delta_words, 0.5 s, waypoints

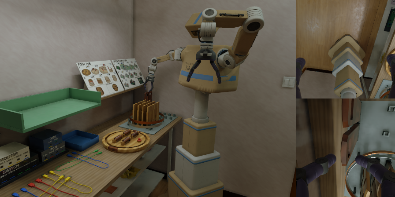R 3 437 2182, -21 97 12, 85 24 -47, 30, tips 0 -23 146, 0 23 147. L 276 155 1051, 0 100 0, -97 0 25, 126, tips 0 75 146, 0 -74 147. Base. Camera 716, 1 24 97, 100 -2 0

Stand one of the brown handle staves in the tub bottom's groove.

R left 6 down 34 away 2 tipnear 1 tipright 2 open 1t500500500i500500499 L tipaway 0 B500500500
